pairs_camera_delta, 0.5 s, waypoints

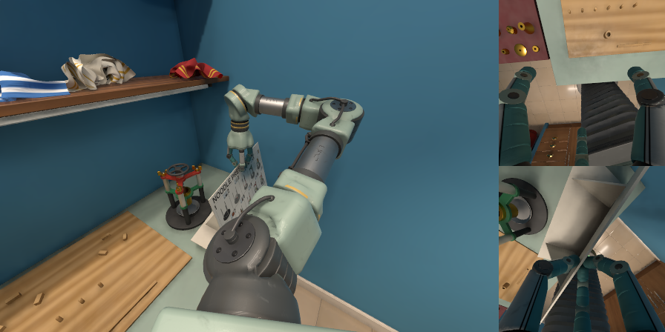R -32 5 651, 0 85 53, 93 20 -31, 5, tips 0 -12 146, 8 6 144, -7 6 144. L -424 272 148, 0 85 53, 10 -53 84, 142, tips 0 82 147, 71 -41 147, -71 -41 147. Base. Head -84 32. Camera 635, 0 -85 -53

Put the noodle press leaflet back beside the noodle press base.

R: position x=-50 y=+6 z=+28 rotation rx=+0.4 ry=+0.4 rz=+0.0 grip=+27 thumb thumb_x=+0 thumb_y=-15 thumb_z=-1 index index_x=+10 index_y=+5 index_z=+2 middle middle_x=-12 middle_y=+5 middle_z=+2 | L: position x=+1 y=-1 z=+0 rotation rx=+0.1 ry=+0.0 rz=+0.1 | base forward=+0 left=+0 turn_left=+0.0
